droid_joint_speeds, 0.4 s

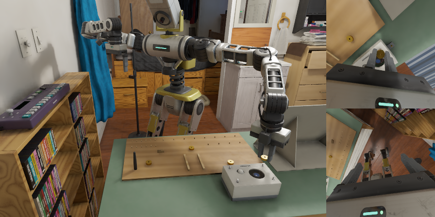R joints 110 41 -85 123 -68 96 -96, 320 -118 327, 0 0 -100, 0 -100 0, 110. L joints 57 89 -76 70 -86 77 152, 304 636 113, -9 1 -100, 14 99 0, 22. Torso joints 421. Base. Camera 1013 748 569, -71 -58 -40, -63 78 0

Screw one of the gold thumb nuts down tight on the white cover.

[0.00, 0.00, 0.00, 0.00, 0.00, 0.00, 0.00, 0.00, -0.10, -0.07, -0.06, -0.08, 0.05, -0.16, -0.02, 0.86, 0.000, 0.000, 0.000, 0.000]
